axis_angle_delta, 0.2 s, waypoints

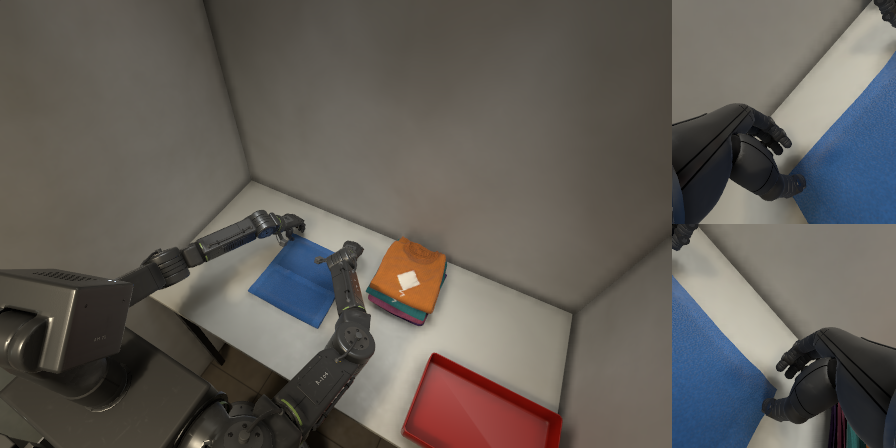R 695 -70 46, 13 3 -99, 97 20 13, 33, tips 13 17 105, 18 62 105, 3 62 105, -11 62 103, -23 64 92. L 698 141 47, 13 -3 -99, -97 20 -14, 32, tips 13 -17 104, 17 -62 105, 3 -62 105, -10 -62 102, -23 -64 92. Base. Camera 100 -367 1069, 54 31 -78, 49 -87 -1

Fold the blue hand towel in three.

right position: -0.2 0.3 -1.2; rotation: -0.10 0.83 -0.54 3.7; gripper: 3.3; thumb: 0.0 0.0 0.0; index: 0.0 0.1 0.0; middle: 0.0 0.0 0.0; ring: 0.0 0.0 0.0; little: 0.0 0.0 0.0
left position: -0.2 0.1 -1.2; rotation: 0.16 0.86 0.49 4.1; gripper: 3.2; thumb: 0.0 0.0 0.1; index: 0.0 0.0 0.0; middle: 0.0 0.0 0.0; ring: 0.0 0.0 0.0; little: 0.0 0.0 0.0
